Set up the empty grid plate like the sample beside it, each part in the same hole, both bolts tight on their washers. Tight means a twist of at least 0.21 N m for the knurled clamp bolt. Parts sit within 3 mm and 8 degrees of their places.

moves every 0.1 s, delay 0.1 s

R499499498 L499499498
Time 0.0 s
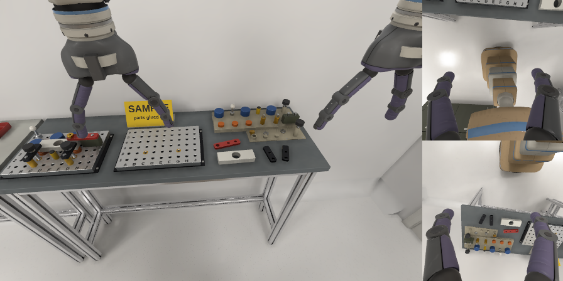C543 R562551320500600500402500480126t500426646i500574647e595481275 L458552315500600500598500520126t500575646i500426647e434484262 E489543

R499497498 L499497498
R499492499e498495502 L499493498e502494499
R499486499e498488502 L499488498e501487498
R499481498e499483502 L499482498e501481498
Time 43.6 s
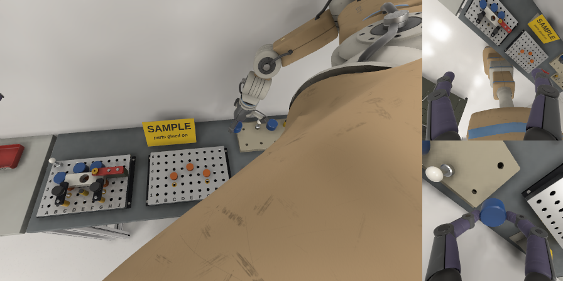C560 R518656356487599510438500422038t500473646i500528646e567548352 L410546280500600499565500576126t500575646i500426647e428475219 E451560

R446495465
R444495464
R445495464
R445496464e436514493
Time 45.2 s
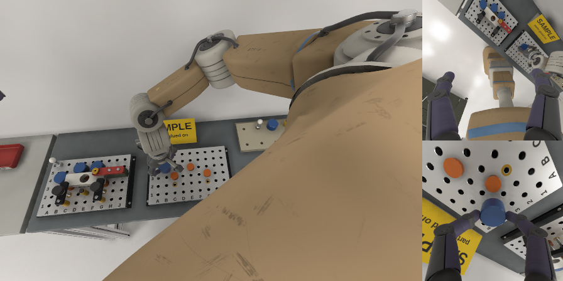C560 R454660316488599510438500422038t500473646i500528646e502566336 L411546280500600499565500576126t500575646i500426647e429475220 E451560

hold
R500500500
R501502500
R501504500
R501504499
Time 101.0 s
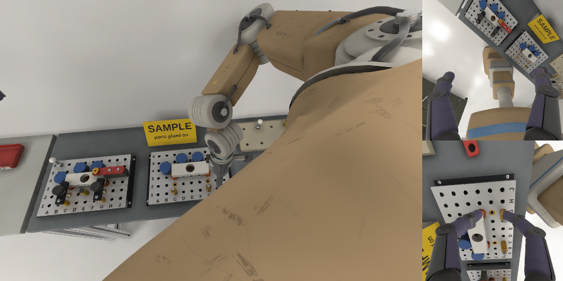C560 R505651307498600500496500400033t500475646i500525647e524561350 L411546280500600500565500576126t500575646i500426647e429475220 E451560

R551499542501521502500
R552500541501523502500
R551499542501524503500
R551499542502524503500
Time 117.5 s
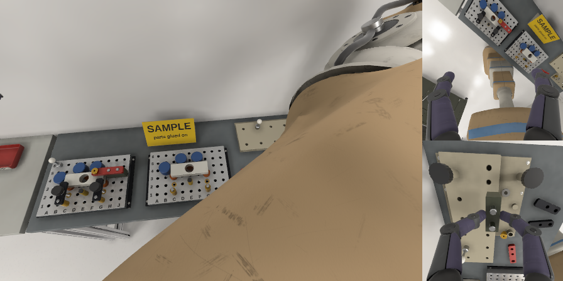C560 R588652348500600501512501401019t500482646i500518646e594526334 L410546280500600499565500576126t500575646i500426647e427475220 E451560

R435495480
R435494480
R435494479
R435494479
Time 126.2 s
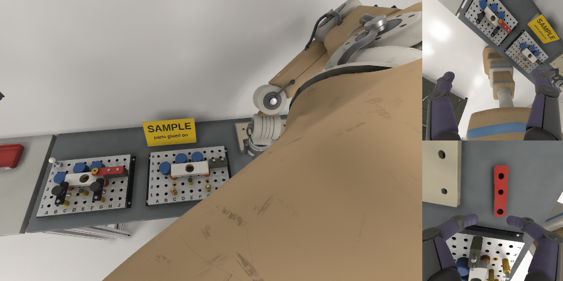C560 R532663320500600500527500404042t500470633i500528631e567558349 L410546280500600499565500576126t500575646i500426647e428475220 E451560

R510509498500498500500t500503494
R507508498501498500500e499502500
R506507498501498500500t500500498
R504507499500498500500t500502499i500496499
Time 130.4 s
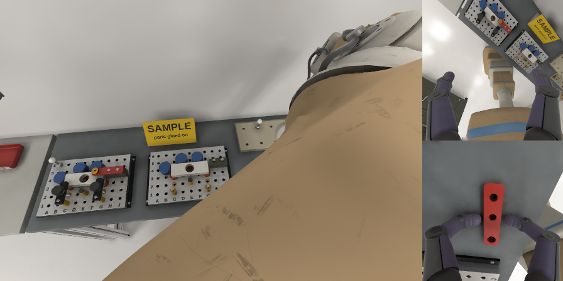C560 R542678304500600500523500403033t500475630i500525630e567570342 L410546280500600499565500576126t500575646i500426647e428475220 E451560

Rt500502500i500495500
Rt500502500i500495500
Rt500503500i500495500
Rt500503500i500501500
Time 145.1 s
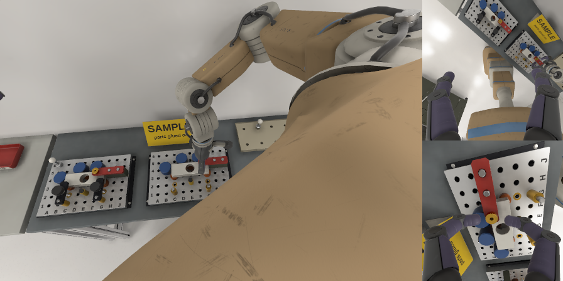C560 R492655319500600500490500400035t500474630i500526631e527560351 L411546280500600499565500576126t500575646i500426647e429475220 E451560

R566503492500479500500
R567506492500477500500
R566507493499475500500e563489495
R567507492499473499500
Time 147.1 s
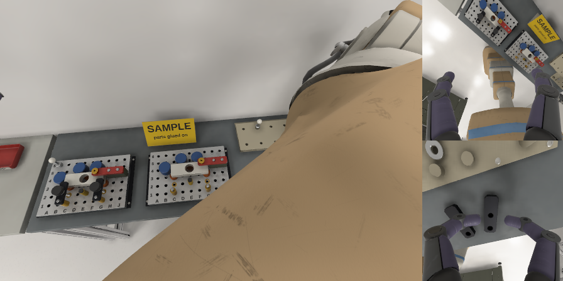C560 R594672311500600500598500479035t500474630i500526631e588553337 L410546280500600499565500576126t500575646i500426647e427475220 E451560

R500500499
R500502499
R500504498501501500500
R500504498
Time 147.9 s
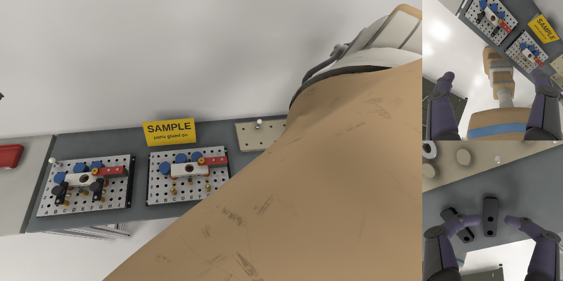C560 R594675311500600500597500478035t500474630i500526631e587556337 L410546280500600499565500576126t500575646i500426647e427475220 E451560

R500504498
R500505498
R500505499
hold
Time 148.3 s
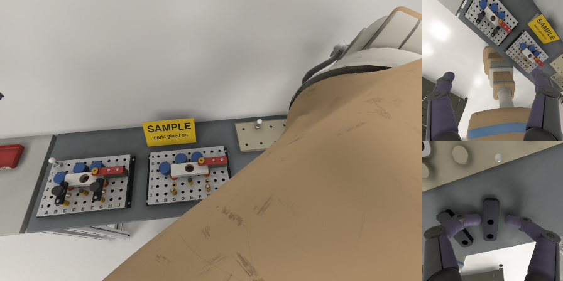C560 R594678311500600500597500477035t500474630i500526631e586558336 L410546280500600499565500576126t500575646i500426647e427475220 E451560

hold
hold
Rt500504500i500495500
hold
Rt500504500i500495500
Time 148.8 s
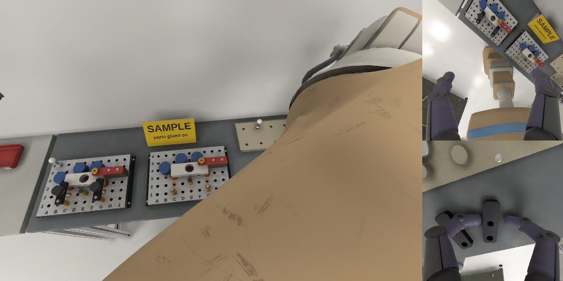C560 R594678311500600500597500478031t500476630i500524630e586559336 L410546280500600499565500576126t500575646i500426647e427475220 E451560

Rt500503500i500495500
Rt500498500i500495500
Ri500495500
Ri500495500
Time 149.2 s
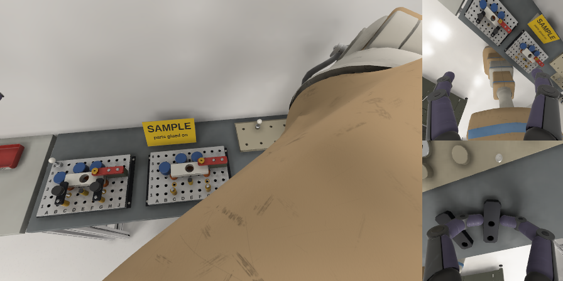C560 R594678311500600500597500478024t500477630i500518630e586559336 L410546280500600499565500576126t500575646i500426647e428475220 E451560

Rt500501500i500499500
Rt500505499i500496498
Rt500508497i500493495
Rt500509496i500489494
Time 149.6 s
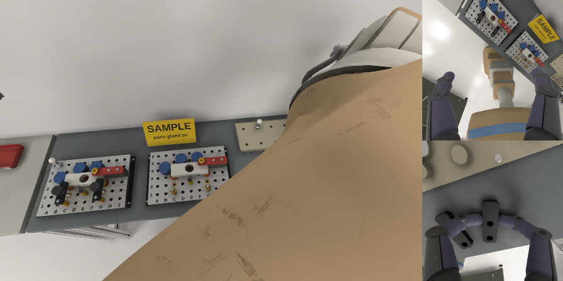C560 R594678311500600500597500478021t500478630i500515630e586559336 L410546280500600499565500576126t500575646i500426647e427475220 E451560

Rt500507497
R501495498t500508497i500488495
R500489498
R493481498500499500500
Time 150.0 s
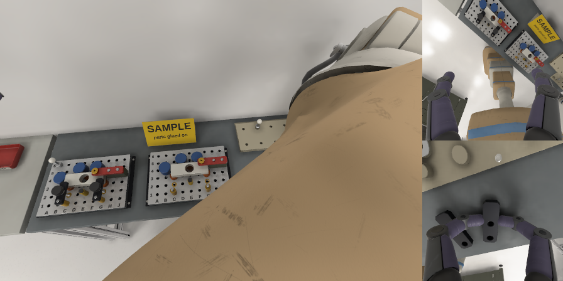C560 R594678311500600500597500478019t500479630i500515630e586558336 L410546280500600499565500576126t500575646i500426647e427475220 E451560

R479475499500498500500i500488494
R463474498500496500500
R448478497500495500500
R439482496500495500500
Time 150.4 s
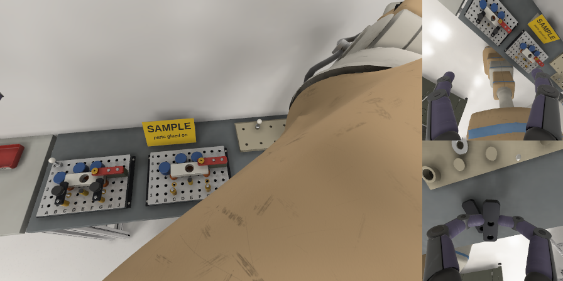C560 R583669311500600500598500481019t500480630i500515630e587551338 L410546280500600499565500576126t500575646i500426647e427475220 E451560

R435485497500495500500
R435486497500494500500
R435487496499494501500
R437487496499494501500
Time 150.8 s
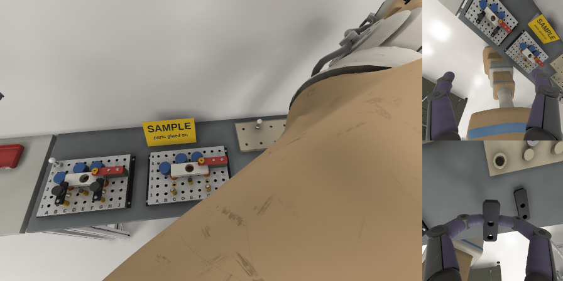C560 R557663309500600500599500489019t500479630i500515630e584550341 L410546280500600499565500576126t500575646i500426647e428475220 E451560

R438487496500494500500
R436486496500493499500e438532518
R435487497500493499500e423531517
R436487499501494499500e416523512
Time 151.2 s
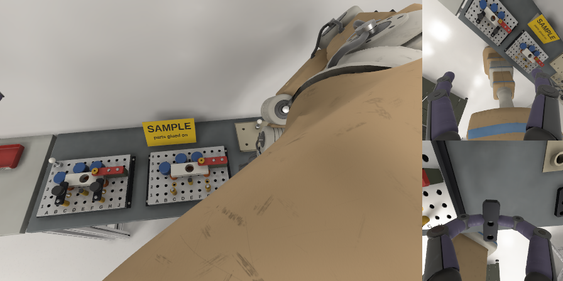C560 R531658308499600500600501498019t500479630i500515630e568561347 L410546280500600499565501576126t500575646i500426647e428475220 E451560

R437487498501494499500e414512507
R439488497500495498500e415496504
R440491496500495498500e421487499
R451497496500496498500e439485495
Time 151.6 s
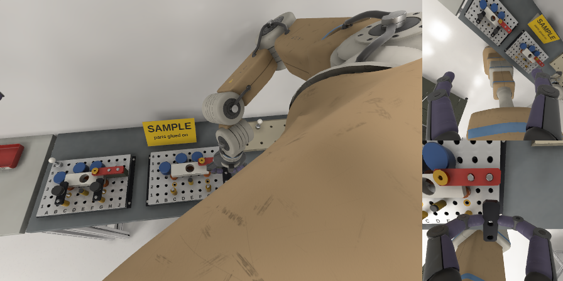C560 R506653307499600500600501506019t500479630i500515630e536565350 L410546280500600499565501576126t500575646i500426647e428475220 E451560

R464505497500496499500e460492493
R479509498500497500500e481500494
R492509498e495504496
R499506498
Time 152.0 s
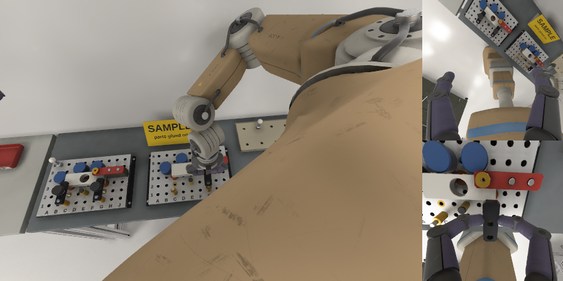C560 R493656307500600500599500511019t500479630i500515630e518562348 L411546280500600499565500576126t500575646i500426647e429475220 E451560

hold
hold
hold
R500499499
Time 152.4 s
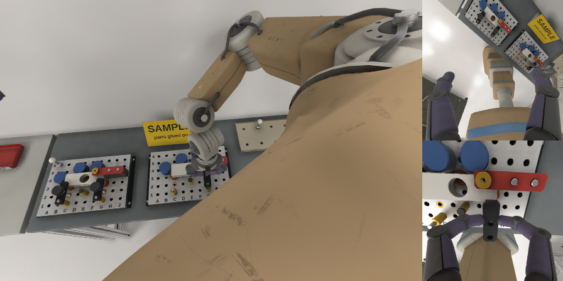C560 R493657307500600500599500511019t500479630i500515630e518563347 L411546280500600499565500576126t500575646i500426647e429475220 E451560

R501500499
R502502499
R501504499
R501504499
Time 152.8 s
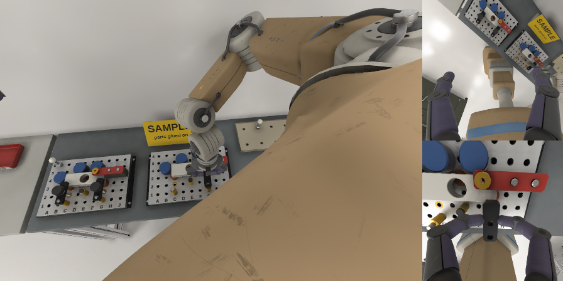C560 R493658307500600500599500511019t500479630i500515630e519564347 L411546280500600499565500576126t500575646i500426647e429475220 E451560

R500504498
R500504498
R500505499
R501504499
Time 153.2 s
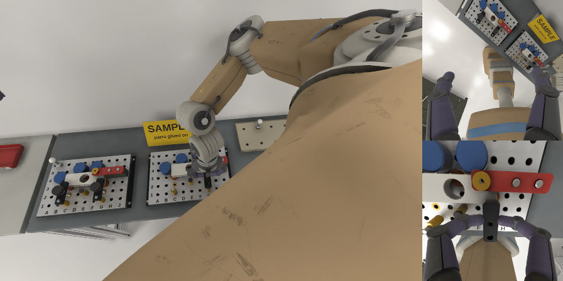C560 R493661307500600500599500511019t500479630i500515630e519565346 L411546280500600499565500576126t500575646i500426647e429475220 E451560

R501504499
R500505499
R500504499
R500502498
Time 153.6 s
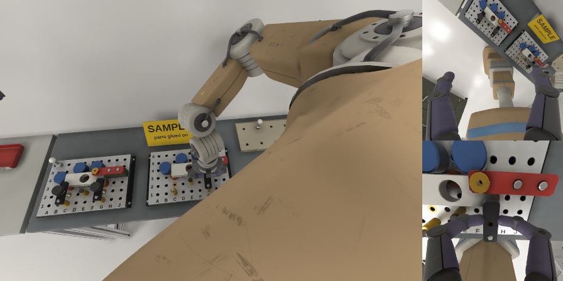C560 R494663307500600500599500511019t500479630i500515630e520566346 L411546280500600499565500576126t500575646i500426647e429475220 E451560

hold
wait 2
Rt500504498i500493497
Rt500501500i500499500
Rt500498500i500502500
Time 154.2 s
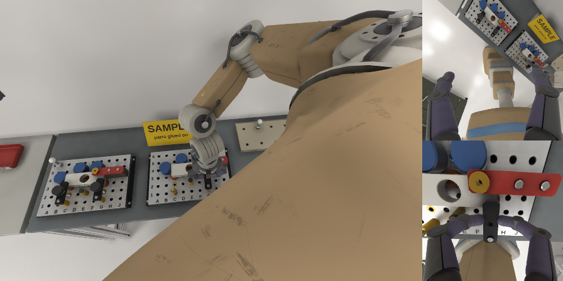C560 R494664307500600500599500511019t500479630i500515630e520567346 L411546280500600499565500576126t500575646i500426647e429475220 E451560

Rt500496500i500504500
Rt500491499i500511499
Rt500492500i500512500
Rt500498500i500508500
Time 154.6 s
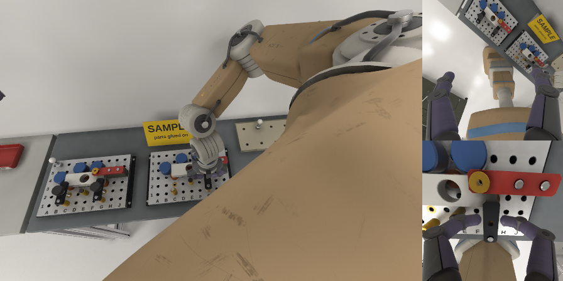C560 R493664307500600500599500511032t500473630i500522630e520567346 L411546280500600499565500576126t500575646i500426647e429475220 E451560

Ri500503500
hold
hold
R500497499
R500496499
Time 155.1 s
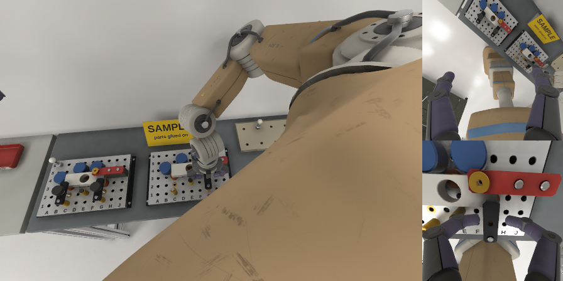C560 R493664307500600500599500511038t500473630i500527630e520567346 L411546280500600499565500576126t500575646i500426647e429475220 E451560

R500493499
R500489499
R507486498
R520483498
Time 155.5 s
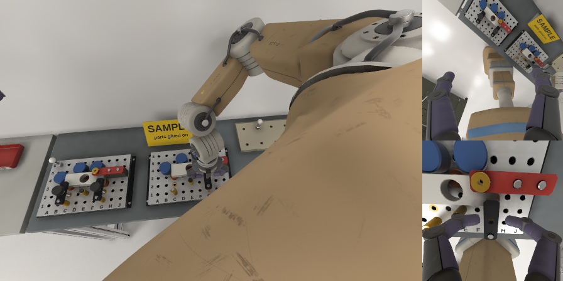C560 R493662307500600500599500511038t500473630i500527630e520566346 L411546280500600499565500576126t500575646i500426647e429475220 E451560

R536486499500499500500
R550494499500498500500
R559501499
R564505498500498499500
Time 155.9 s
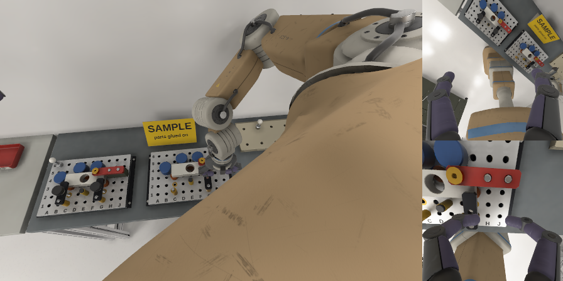C560 R506657307499600500599501512038t500473630i500527630e530564350 L411546280500600500565500576126t500575646i500426647e429475220 E451560

R563506498500498500500
R562506498500498500500
R562505498500498500500
R562505498500497501500
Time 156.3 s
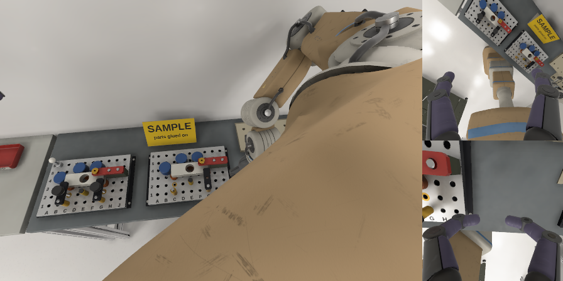C560 R531660307500600500599500515038t500473630i500527630e557562350 L411546280500600499565500576126t500575646i500426647e428475220 E451560

R561505499500497501500
R562506501500497501500
R560507501500497501500
R556509501501497502500
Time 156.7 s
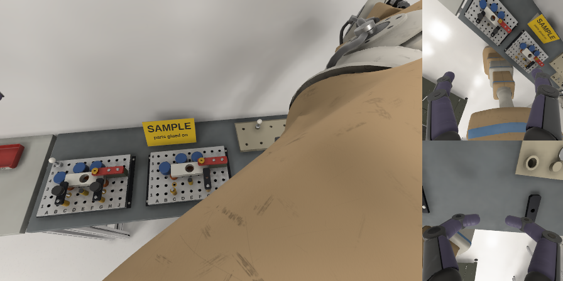C560 R556663307501600499598499519038t500473630i500527630e579553344 L410546280500600499565500576126t500575646i500426647e428475220 E451560

R548511499501497502500
R534515499501497501500e506507493
R518515499500497500500e502511494
R507512498e501509496
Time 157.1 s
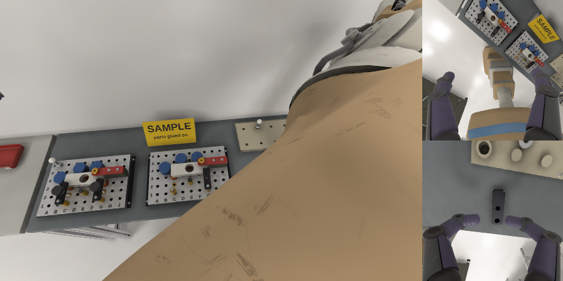C560 R576668308500600500597500523038t500473630i500527630e585552340 L410546280500600499565500576126t500575646i500426647e427475220 E451560

R501507499
hold
hold
hold
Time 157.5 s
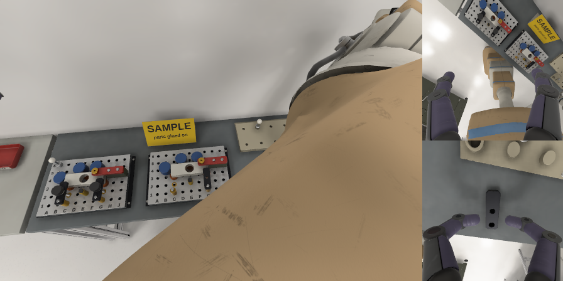C560 R577672308500600500597500524038t500473630i500527630e585554339 L410546280500600499565500576126t500575646i500426647e428475220 E451560

R500500498
R500502498
R501504499
R500504499
R500505499
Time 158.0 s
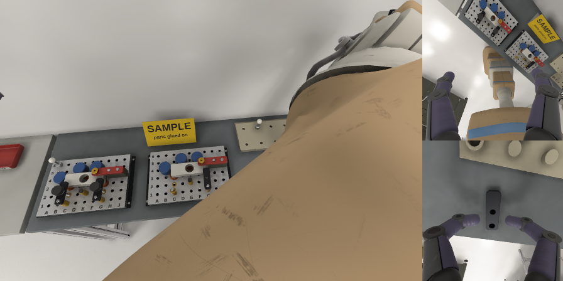C560 R577673308500600500597500524038t500473630i500527630e584555339 L410546280500600499565500576126t500575646i500426647e428475220 E451560

R500505499
R500505499
R501504499
R501504498
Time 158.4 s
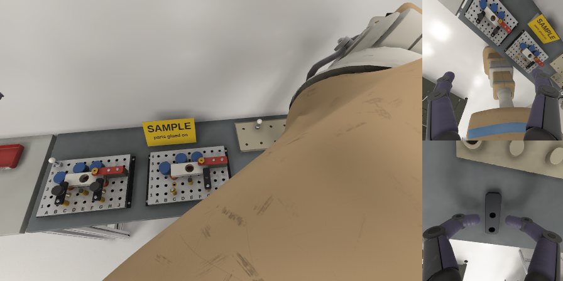C560 R577675308500600500597500524038t500473630i500527630e584558339 L410546280500600499565500576126t500575646i500426647e428475220 E451560

R500505498
R500505499
R500502499
hold
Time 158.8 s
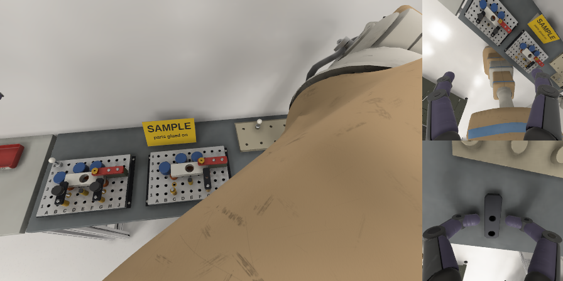C560 R577678308500600500597500524038t500473630i500527630e583560338 L410546280500600499565500576126t500575646i500426647e428475220 E451560

R500499498
hold
hold
hold
hold
R500500499
hold
R500499499
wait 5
Rt500504501i500497501
Rt500505500i500495500
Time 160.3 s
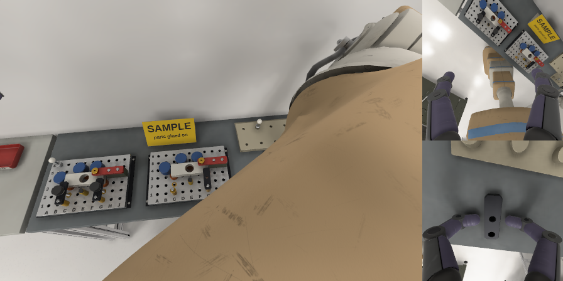C560 R577678308500600500597500524037t500473630i500527630e583560338 L410546280500600499565500576126t500575646i500426647e428475220 E451560

Rt500505500
Ri500495500
Rt500502500i500495500
Ri500495500
